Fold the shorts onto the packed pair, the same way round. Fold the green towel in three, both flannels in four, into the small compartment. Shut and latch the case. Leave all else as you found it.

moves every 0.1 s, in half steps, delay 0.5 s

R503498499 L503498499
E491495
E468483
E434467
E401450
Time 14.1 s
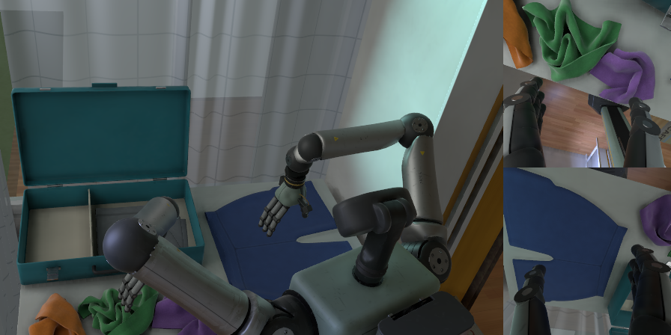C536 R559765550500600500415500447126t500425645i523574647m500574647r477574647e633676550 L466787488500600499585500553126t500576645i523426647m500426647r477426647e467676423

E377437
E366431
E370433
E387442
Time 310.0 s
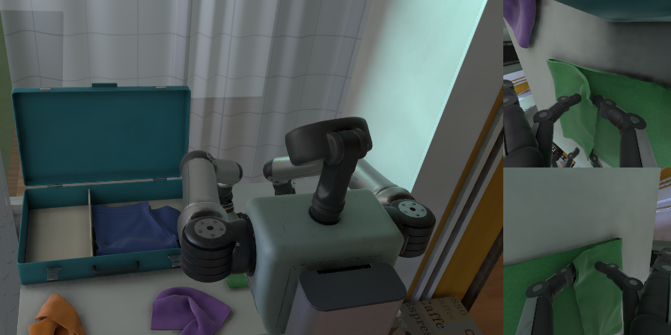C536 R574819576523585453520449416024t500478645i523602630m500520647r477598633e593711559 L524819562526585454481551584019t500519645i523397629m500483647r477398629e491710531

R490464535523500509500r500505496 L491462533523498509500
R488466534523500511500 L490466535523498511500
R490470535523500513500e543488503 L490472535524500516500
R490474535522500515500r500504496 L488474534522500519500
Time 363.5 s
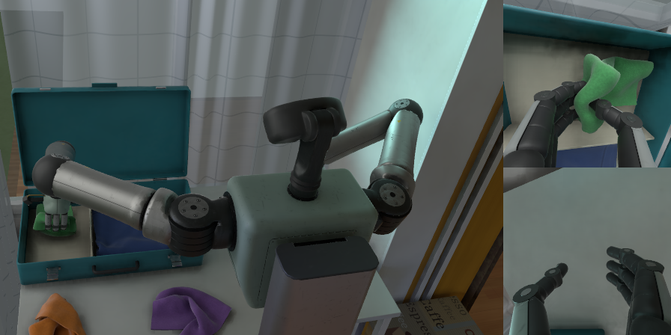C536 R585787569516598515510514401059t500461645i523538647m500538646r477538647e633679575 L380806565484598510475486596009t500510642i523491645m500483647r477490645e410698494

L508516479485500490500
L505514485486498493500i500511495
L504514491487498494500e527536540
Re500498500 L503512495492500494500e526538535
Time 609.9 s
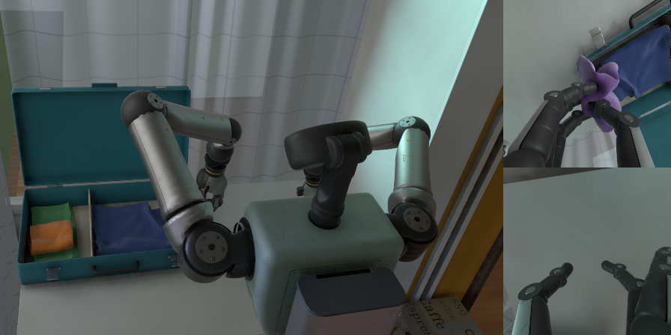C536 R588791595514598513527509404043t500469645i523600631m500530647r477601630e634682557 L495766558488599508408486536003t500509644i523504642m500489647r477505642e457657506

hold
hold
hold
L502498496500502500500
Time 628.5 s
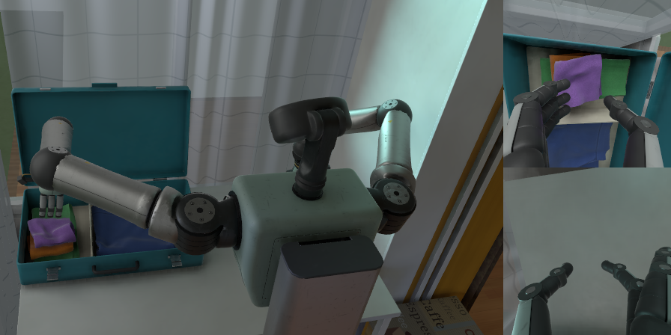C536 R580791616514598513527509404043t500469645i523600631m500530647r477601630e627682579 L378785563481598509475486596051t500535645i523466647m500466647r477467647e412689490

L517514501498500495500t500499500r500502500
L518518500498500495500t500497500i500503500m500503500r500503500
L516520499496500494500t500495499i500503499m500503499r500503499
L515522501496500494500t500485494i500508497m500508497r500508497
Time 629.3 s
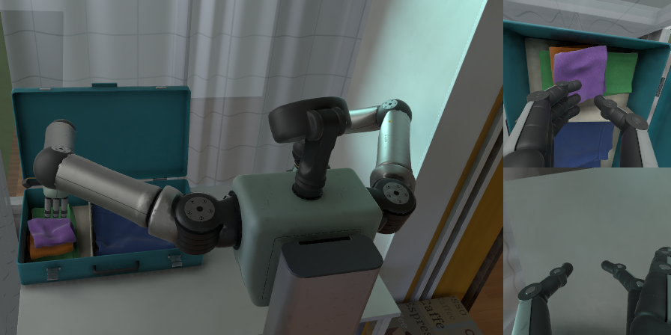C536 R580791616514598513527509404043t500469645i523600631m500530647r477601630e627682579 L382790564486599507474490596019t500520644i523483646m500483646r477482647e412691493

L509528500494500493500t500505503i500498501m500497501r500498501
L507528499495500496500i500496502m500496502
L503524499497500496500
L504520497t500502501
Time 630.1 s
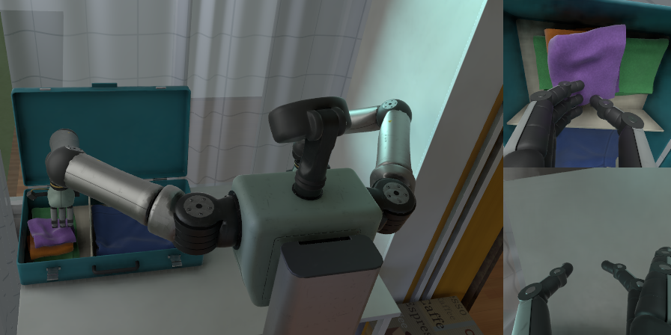C536 R580791616514598513527509404043t500469645i523600631m500530647r477601630e627682579 L386802565496600500474499597011t500514644i523486646m500486646r477486646e416697503

L502504496
hold
hold
L503498499
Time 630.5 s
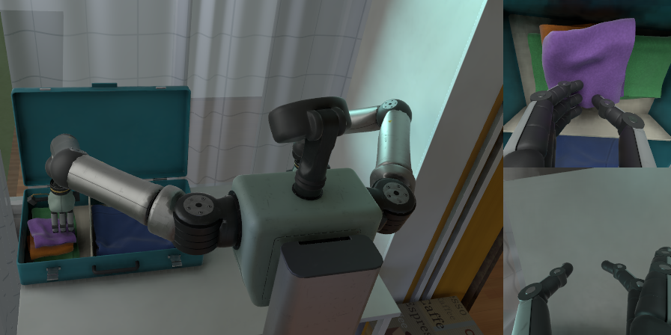C536 R580791616514598513527509404043t500469645i523600631m500530647r477601630e627682579 L386806565497600499474500596013t500516645i523485647m500485647r477486646e417700504

hold
hold
hold
hold
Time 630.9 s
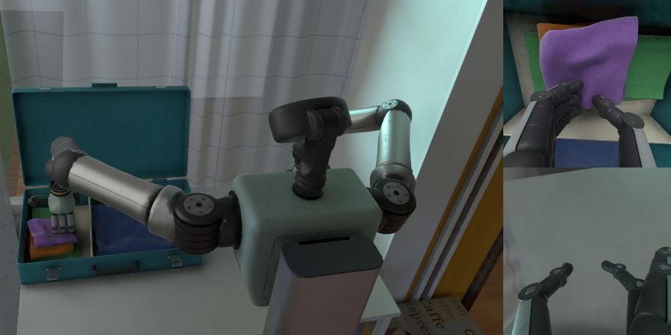C536 R580791616514598513527509404043t500469645i523600631m500530647r477601630e627682579 L386808565497600499474500597013t500516645i523485647m500485647r477486646e417701505

hold
L503498499
hold
hold
L501498498
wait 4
L503502499
L503506499
L503510499
L504510497
L504510497r500499500
L502510496
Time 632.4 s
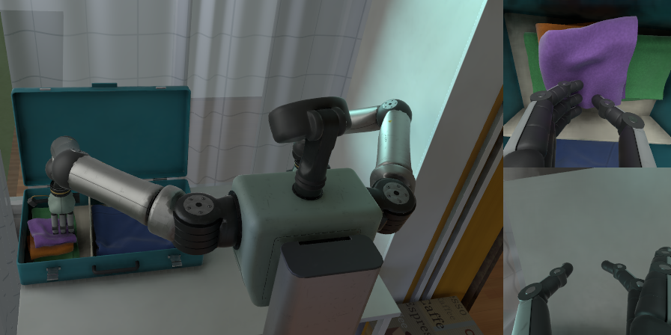C536 R580791616514598513527509404043t500469645i523600631m500530647r477601630e627682579 L386808565497600499474500597013t500516645i523485647m500485647r477486646e418701505

L501510498t500501500
L503494499i500499500
hold
hold
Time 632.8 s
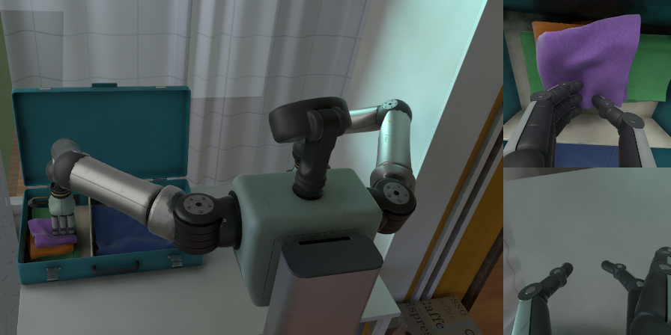C536 R581791616514598513527509404043t500469645i523600631m500530647r477601630e627682579 L386810565497600499474500596013t500516645i523485647m500485647r477486646e418702506

hold
Lm500499500
hold
L501498498t500503500i500497500m500497500r500498500
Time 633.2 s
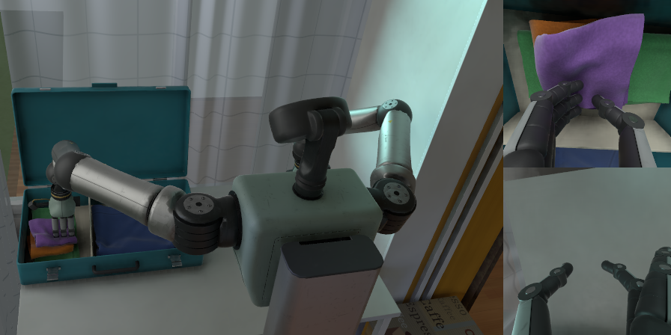C536 R581791616514598513527509404043t500469645i523600631m500530647r477601630e627682579 L386811565497600499474500597014t500516645i523486647m500485647r477485646e418703506

Li500496500
Lt500505500i500495500m500495500r500497500
Lt500506500i500493501m500494500r500496501
L504498497t500506500m500494500r500497500
Lt500506500i500494501m500495500
Lt500507500i500492501m500493500r500495500
L502498496r500495500
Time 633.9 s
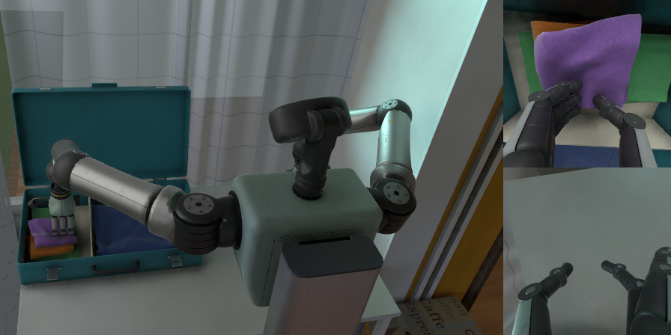C536 R581791616514598513527509404043t500469645i523600631m500530647r477601630e627682579 L386811565497600499474500597017t500518645i523484646m500484646r477484646e418703506

Lt500507500i500491500m500491500r500494500
Lt500506500i500492500m500492501r500494500
Lt500508500i500490500m500491501r500493500
Lt500507500m500492501r500496500
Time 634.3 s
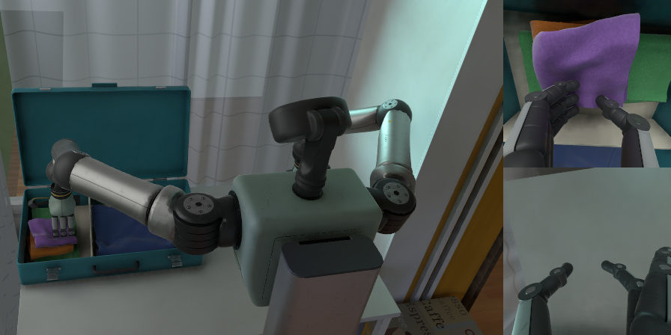C536 R581791616514598513527509404043t500469645i523600631m500530647r477601630e627682579 L386811565497600499474500597026t500523644i523480646m500480646r477481646e418702506

Lt500507500i500490500m500491500r500496500
Lt500502500m500493500
Lt500502500i500491500m500492500r500496500
L503496499t500500501
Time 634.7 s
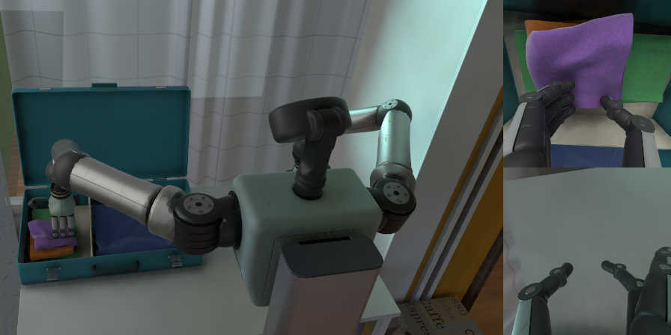C536 R581791616514598513527509404043t500469645i523600631m500530647r477601630e627682579 L386810565497600499474500597040t500530644i523472646m500472646r477474646e418702506

Lt500503500i500492500m500493500r500495500
L504498497i500494500r500496500
Lt500505500i500493500m500493500r500494500
hold
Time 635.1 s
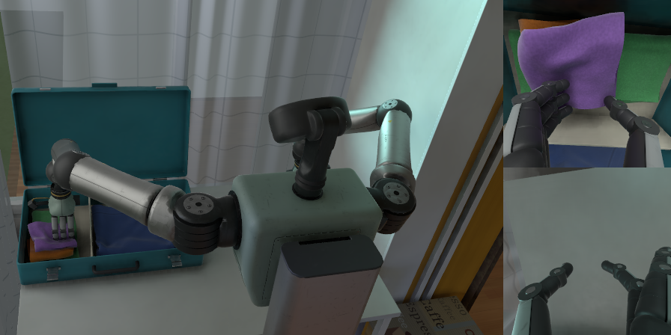C536 R580791616514598513527509404043t500469645i523600631m500530647r477601630e627682579 L386810565497600499474500597053t500535644i523464646m500465646r477470646e418702506

Li500496500
Li500499500m500499500
Lm500501501
Lt500497500r500502500
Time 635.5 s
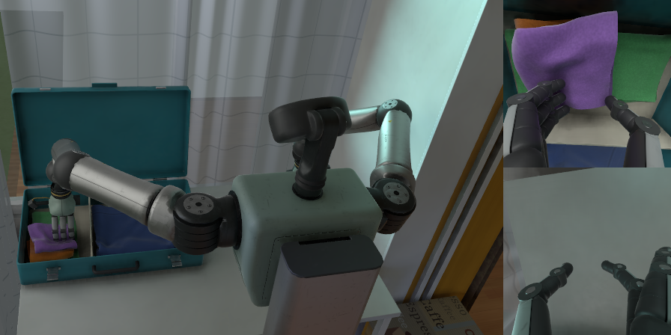C536 R580791616514598513527509404043t500469645i523600631m500530647r477601630e627682579 L386810565497600499474500597061t500537645i523459646m500459646r477465646e418702506

Lt500493499i500503500m500503500r500504500
Lt500489499i500505501m500505500r500505500
Li500506501m500505500r500505500
Lt500494500i500505500m500505500r500504500
Li500504500m500504500r500504500
Lt500499500i500504500m500504500
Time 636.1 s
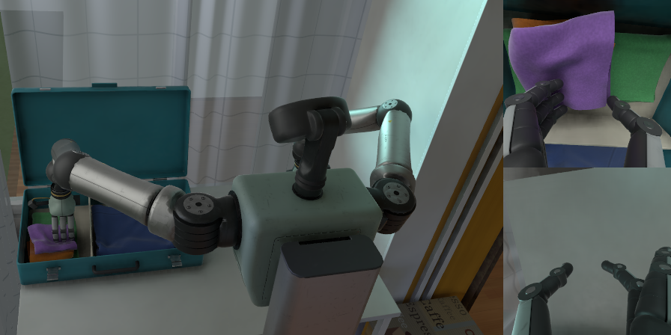C536 R580791616514598513527509404043t500469645i523600631m500530647r477601630e627682579 L386810565497600499474500597065t500540645i523456646m500457647r477462646e418702506

Lr500503500
L502496501
L503488499t500503501i500501500m500501500r500499500
L501480498t500509501i500497500m500498500r500493500
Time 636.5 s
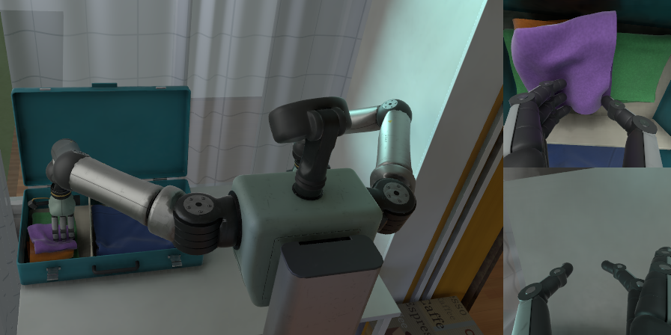C536 R580791616514598513527509404043t500469645i523600631m500530647r477601630e627682579 L386810565497600499474500596051t500530644i523462646m500462647r477467647e418702506

L501468498501500503500t500512501i500496500m500496500r500490500
L502460496t500511500i500496500r500491500
L502456496503500504500t500507500i500497500
L502456496503500504500
L501456494503500504500
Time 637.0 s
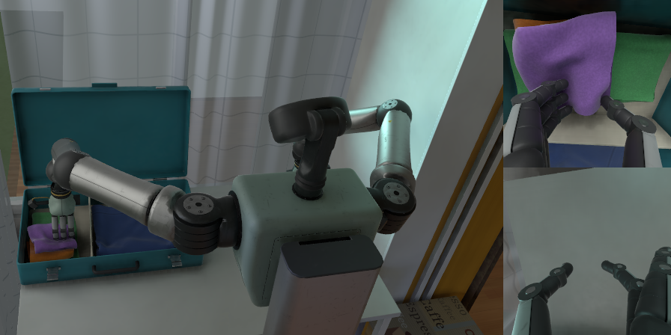C536 R580791616514598513527509404043t500469645i523600631m500530647r477601630e627682579 L386810565497600499474500597049t500530644i523464647m500463647r477469647e418702506

L501456494505500504500
L501456494506500507500
L500456491506500507500
L500460491505500504500
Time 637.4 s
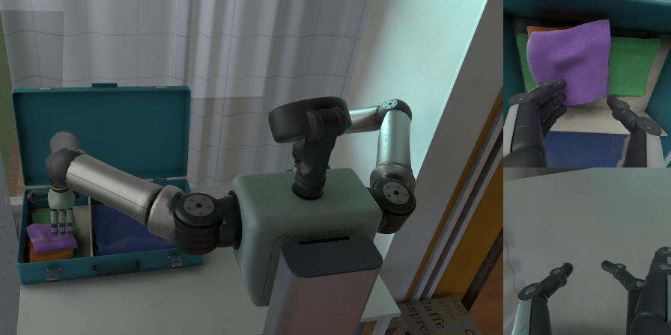C536 R580791616514598513527509404043t500469645i523600631m500530647r477601630e627682579 L386802565495600500474498597063t500541645i523460647m500460647r477460647e416698502

L500464491505500504500
L501470494
L501480494503500504500
L502488496
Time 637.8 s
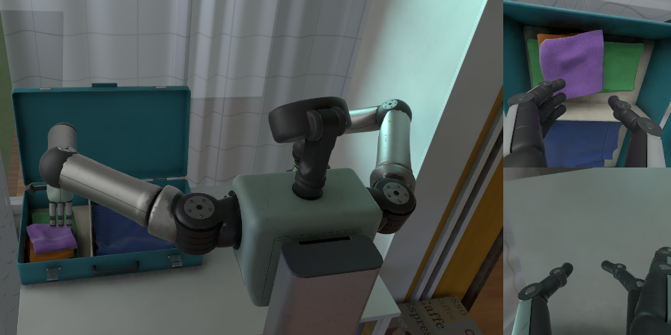C536 R580791616514598513527509404043t500469645i523600631m500530647r477601630e627682579 L386793564491600503474494596065t500542645i523459647m500460647r477459647e413693496

hold
L503498499
hold
R503498499 L503496499
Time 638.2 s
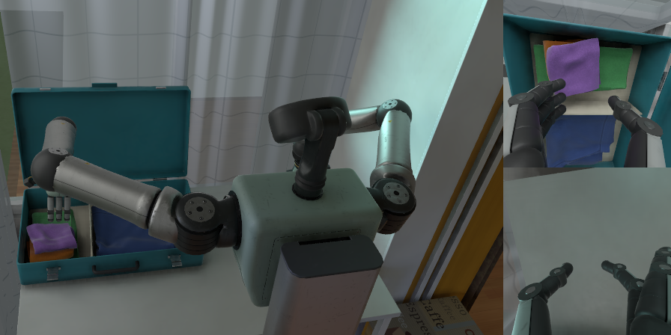C536 R580791616514598513527509404043t500469645i523600631m500530647r477601630e627682579 L385786563488599507474490596065t500542645i523459647m500460647r477459647e412690490

R503488499e496492500 L504486497e502486510
R503472499e497476501 L504470497e503470508
R504458497e497462501 L503456499e503460508
R502452496e497458501 L502452496e503458508
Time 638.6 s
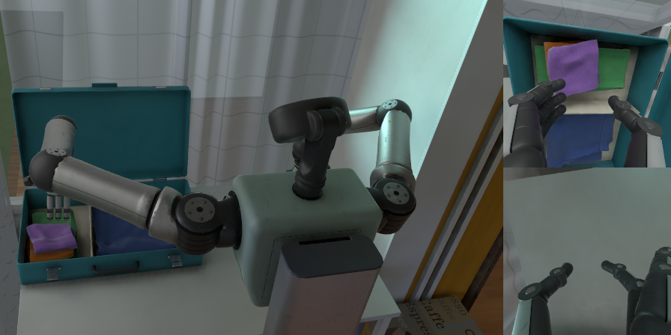C536 R580791616514598513527509404043t500469645i523600631m500530647r477601630e627682579 L385785563487599508474489596065t500542645i523459647m500460647r477459647e411690489

R502456496e496462500 L502454496e500462509
R503464499e495466502 L503464499e502464510
R503482499e494480504 L503482499e504478511
hold
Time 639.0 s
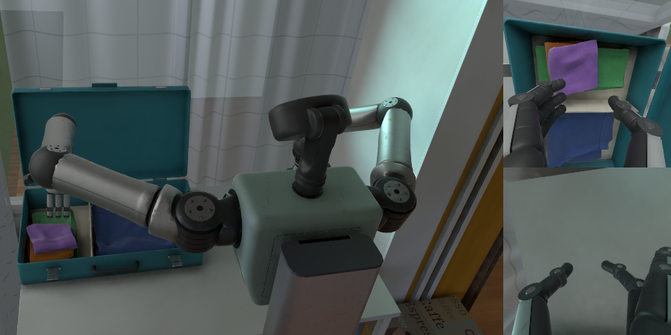C536 R580788616514598513527509404043t500469645i523600631m500530647r477601630e627680579 L385782563487599507474489596065t500542645i523459647m500460647r477459647e411687489

hold
hold
hold
L504494497t500499500i500501500m500501500r500501500
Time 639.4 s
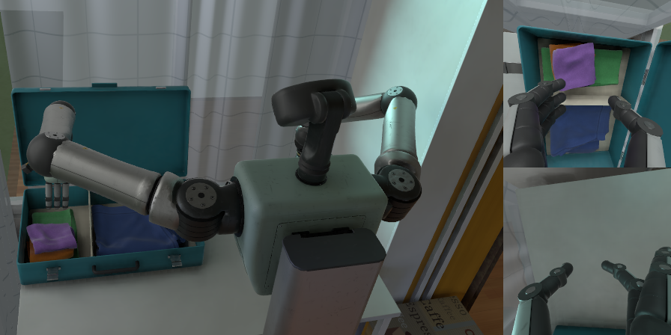C536 R580780616514598513527509404043t500469645i523600631m500530647r477601630e627671579 L385773563487599508474489596065t500542645i523459647m500460647r477459647e411678489

L504492500t500495500i500505500m500505500r500505500
L508490502t500492500i500508500m500508500r500508500
L509488504502500501500t500489500i500511500m500511500r500511500
L511484505t500488500i500511500m500512500r500512500
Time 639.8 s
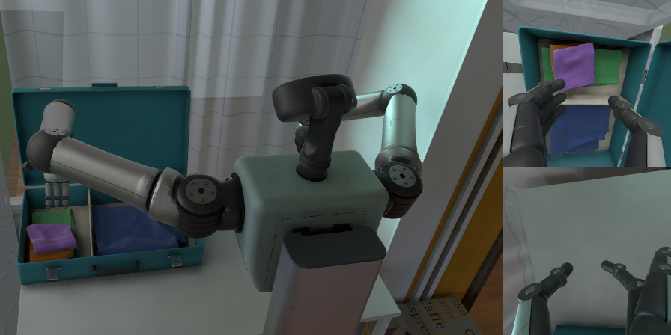C536 R580779616514598513527509404043t500469645i523600631m500530647r477601630e627670579 L385773563487599507474489596065t500542645i523459647m500460647r477459647e411677489

L513482506504500500500t500496500i500502500m500502500r500502500
L519472511t500487497i500507499m500507499r500507499
L524464516506502501500t500498500i500502500m500502500r500502500
L530456521509502500500t500497500m500502500r500502500
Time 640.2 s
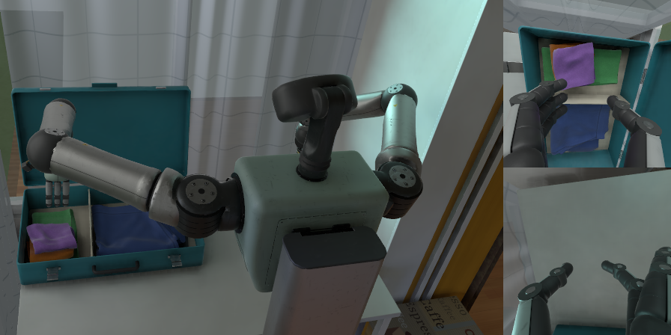C536 R580779616514598513527509404043t500469645i523600631m500530647r477601630e627670579 L385772563487599508474489596059t500539645i523463647m500463647r477463647e411677489

L529452523509500500500t500489497i500507499m500507499r500506499
L531446528508500502500t500500501i500501500m500501500r500501500
L534442532508500502500t500496499i500503499m500503499r500503499
L536442532511502501500t500505502i500499501m500498501r500499501
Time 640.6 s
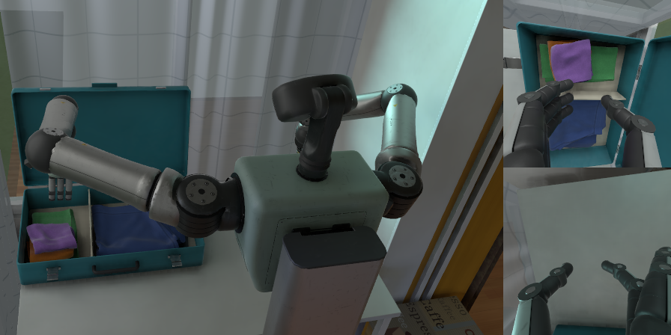C536 R580779616514598513527509404043t500469645i523600631m500530647r477601630e627670579 L387768565487599510474487596041t500530645i523471647m500471647r477471647e411676488

L534444532511502501500
L533442533511500501500t500503501
L532444535512500499500t500502500e509478518
L531444537512500499500e510476516
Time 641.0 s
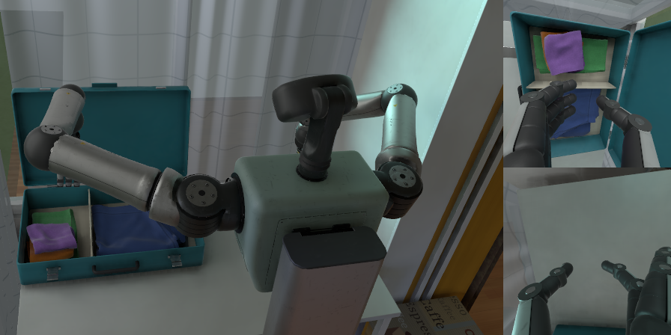C536 R580779616514598513527509404043t500469645i523600631m500530647r477601630e627670579 L393758571486598516475481595028t500522643i523476646m500477646r477476646e411673487

L531442537513502500500
L532442540513502500500
L530446539513500500500
L529446541513500500500
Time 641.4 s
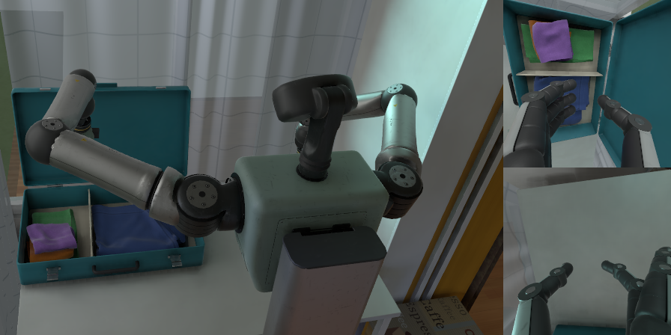C536 R580779616514598513527509404043t500469645i523600631m500530647r477601630e627670579 L400746579486596524476473593033t500526645i523475647m500475647r477475647e412669488

L527444542513502500500
L523444544515502501500
L521448543514500502500
L517448544513500502500
